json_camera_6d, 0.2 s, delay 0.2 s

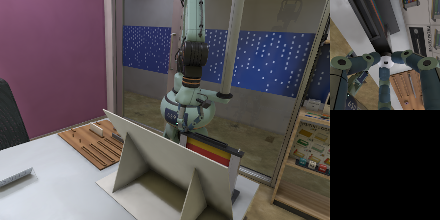R 74 59 709, -7 93 35, -100 -8 -1, 18, tips 0 -17 145, 16 10 146, -14 7 146. Base. Camera 491, 7 -94 -34
{"arm": {"position": [0.074, 0.059, 0.709], "rotation": [-0.017, 0.349, -0.937, -0.997, -0.076, -0.010], "gripper": 0.018, "thumb": [0.000, -0.017, 0.145], "index": [0.016, 0.010, 0.146], "middle": [-0.014, 0.007, 0.146]}, "base": [0.000, 0.000, 0.000]}

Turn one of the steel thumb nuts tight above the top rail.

{"arm": {"position": [0.075, 0.059, 0.705], "rotation": [-0.790, 0.162, -0.591, -0.608, -0.319, 0.727], "gripper": 0.003, "thumb": [0.000, 0.001, 0.135], "index": [-0.006, -0.005, 0.131], "middle": [0.015, -0.003, 0.128]}, "base": [0.000, 0.000, 0.000]}
